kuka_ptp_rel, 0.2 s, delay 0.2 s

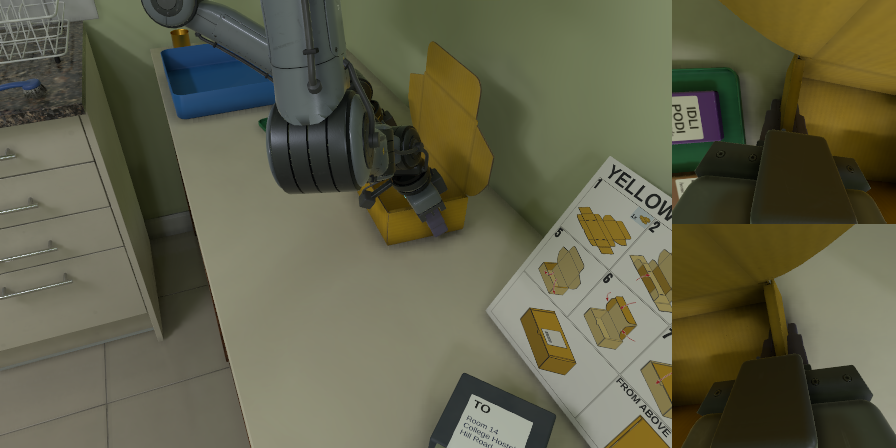R joints -2 23 -60 85 23 -49 45, 332 -112 826, 45 -1 -89, -2 -100 -1, 13. L joints -21 -2 -21 85 21 -37 -1, 337 118 826, 46 -1 -89, -2 -100 0, 13. Torso joints 671. Base. Camera -82 -797 1461, 23 74 -63, 95 -31 -1

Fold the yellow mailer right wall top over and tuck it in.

R: PTP_REL {A1 -0.10, A2 0.11, A3 -0.02, A4 0.09, A5 0.04, A6 0.00, A7 0.00}
R: GRIP(4.6)
L: PTP_REL {A1 -0.08, A2 -0.04, A3 -0.07, A4 -0.01, A5 0.06, A6 0.06, A7 0.00}
L: GRIP(6.5)
